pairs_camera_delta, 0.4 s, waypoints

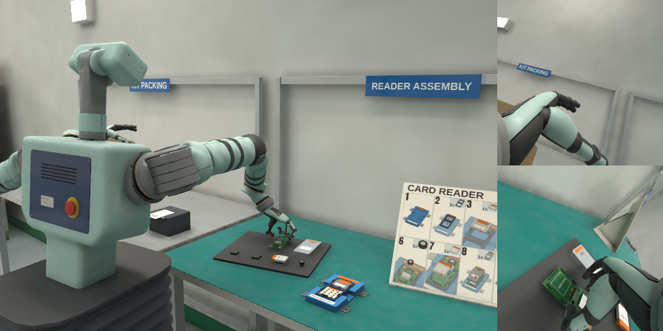R 112 252 1449, 1 98 20, 90 8 -42, 33, tips 13 8 92, 12 71 93, 5 36 62. L -429 -112 1529, 97 19 15, 1 61 -80, 81, tips 13 10 103, 18 -89 104, 3 -89 105. Base. Camera 566, -1 -98 -20

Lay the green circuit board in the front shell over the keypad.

R: position x=+0 y=+16 z=+3 rotation rx=+0.1 ry=+0.0 rz=+0.0 grip=+1 thumb thumb_x=+0 thumb_y=-1 thumb_z=+0 index index_x=+0 index_y=+0 index_z=+0 middle middle_x=+0 middle_y=+0 middle_z=-1 | L: position x=+0 y=+0 z=+0 | base forward=+0 left=+0 turn_left=+0.0
